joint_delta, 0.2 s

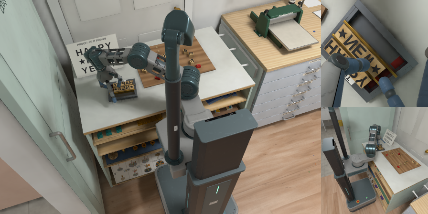R joints 3 -63 54 58 34 80 -55, 501 341 52, -3 -25 -97, 13 96 -25, 30, tips 0 -24 157, 123 0 139, 0 24 157, -123 0 139. Torso joints 584. Base. Camera -624 350 1206, 60 -15 -78, -30 -95 -5

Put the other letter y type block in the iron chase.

R566443494491472501538541t500475500i501500499m500525500r499500499 B500500500
